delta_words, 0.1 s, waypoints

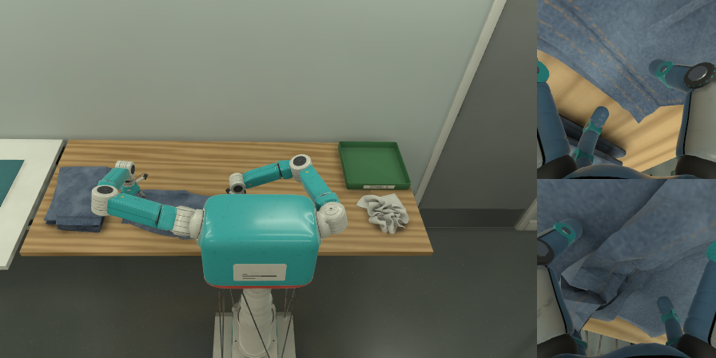R -45 1603 1346, 15 99 0, 99 -15 2, 101, tips 0 -57 123, 97 0 108, 0 57 123, -92 0 112. L -568 1578 1386, 0 100 0, 100 0 3, 57, tips 0 35 123, 95 0 109, 0 -35 124, -96 0 109. Base. Camera 1643, 3 71 70, 100 -4 0

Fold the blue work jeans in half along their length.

R right 1 up 1 tipleft 2 open 1t500500500i499500501m500500500r497500497 L right 0 ccw 1 close 1t500499500i501500499m500501500r500500500 B500500500
